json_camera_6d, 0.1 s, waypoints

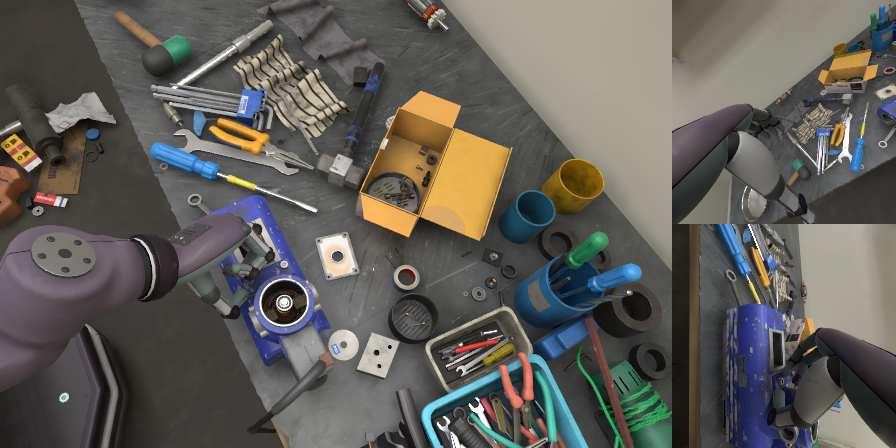R -100 76 604, 48 54 69, 35 -84 41, 10, tips 16 22 122, 16 58 122, 7 35 78, -9 32 70, -22 31 63. L -310 -305 508, -7 41 91, -87 42 -26, 114, tips 15 24 137, 21 -109 141, 4 -109 140, -13 -110 136, -28 -111 118. Camera 690, 7 -41 -91
{"right": {"position": [-0.100, 0.076, 0.604], "rotation": [-0.804, -0.044, 0.593, 0.350, -0.842, 0.411], "gripper": 0.010, "thumb": [0.016, 0.022, 0.122], "index": [0.016, 0.058, 0.122], "middle": [0.007, 0.035, 0.078], "ring": [-0.009, 0.032, 0.070], "little": [-0.022, 0.031, 0.063]}, "left": {"position": [-0.310, -0.305, 0.508], "rotation": [0.486, 0.809, -0.331, -0.871, 0.418, -0.257], "gripper": 0.114, "thumb": [0.015, 0.024, 0.137], "index": [0.021, -0.109, 0.141], "middle": [0.004, -0.109, 0.140], "ring": [-0.013, -0.110, 0.136], "little": [-0.028, -0.111, 0.118]}}

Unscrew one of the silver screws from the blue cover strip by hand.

{"right": {"position": [-0.102, 0.078, 0.604], "rotation": [-0.690, -0.227, 0.687, 0.602, -0.707, 0.371], "gripper": 0.012, "thumb": [0.016, 0.021, 0.122], "index": [0.016, 0.060, 0.124], "middle": [0.007, 0.035, 0.080], "ring": [-0.009, 0.032, 0.070], "little": [-0.023, 0.031, 0.063]}, "left": {"position": [-0.310, -0.305, 0.509], "rotation": [0.486, 0.809, -0.332, -0.871, 0.418, -0.257], "gripper": 0.114, "thumb": [0.015, 0.024, 0.137], "index": [0.021, -0.109, 0.141], "middle": [0.004, -0.109, 0.140], "ring": [-0.013, -0.110, 0.136], "little": [-0.028, -0.111, 0.118]}}
